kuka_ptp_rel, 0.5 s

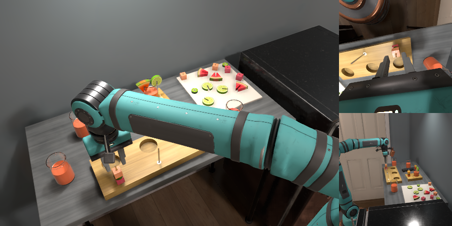R joints -48 -9 105 0 84 35, 396 373 998, 0 0 -100, -22 98 0, 34. Base. Camera -83 330 1625, 69 -18 -70, -29 -96 -5

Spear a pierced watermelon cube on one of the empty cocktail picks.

PTP_REL {A1 9.92, A2 -1.71, A3 0.68, A4 -0.43, A5 0.99, A6 -13.19}
